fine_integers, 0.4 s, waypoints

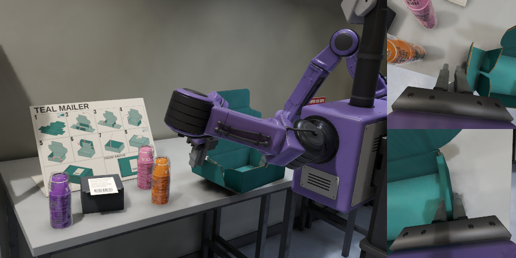R 461 -135 831, 36 1 -93, 3 -100 1, 13. L 447 241 916, 30 0 -95, 4 -100 1, 17. Base. Camera -429 1008 1347, 73 -63 -26, -64 -77 5
46067,-13543,83102,-30872,-520,-5796,1310,44667,24130,91560,31025,574,4799,1739,0,0,0

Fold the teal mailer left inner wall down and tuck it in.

46130,-13598,82881,-30901,-542,-5727,0,44852,19081,90738,29504,892,4648,3136,-3,0,4
